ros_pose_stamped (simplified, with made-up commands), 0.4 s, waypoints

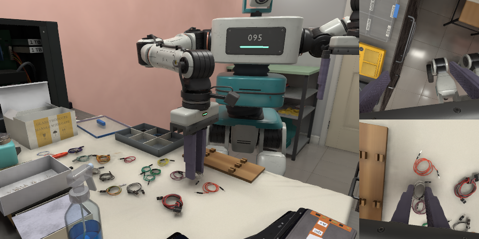R 580 -133 28, 0 0 -100, 90 -43 0, 24. L 315 265 182, 0 0 -100, 0 -100 0, 128. Camera 1098 -42 331, -92 -23 -31, -24 97 0
right_pose: {position: {x: 0.5796, y: -0.1333, z: 0.0278}, orientation: {x: -0.847, y: -0.532, z: -0.001, w: 0.000}}
right_gripper: {position: 0.0241}
left_pose: {position: {x: 0.3148, y: 0.2652, z: 0.1820}, orientation: {x: -1.000, y: 0.000, z: 0.000, w: 0.000}}
left_gripper: {position: 0.1280}

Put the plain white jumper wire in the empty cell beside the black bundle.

right_pose: {position: {x: 0.5795, y: -0.1321, z: 0.0518}, orientation: {x: -0.846, y: -0.533, z: -0.002, w: 0.001}}
right_gripper: {position: 0.0238}
left_pose: {position: {x: 0.3146, y: 0.2653, z: 0.1819}, orientation: {x: -1.000, y: -0.001, z: 0.000, w: 0.000}}
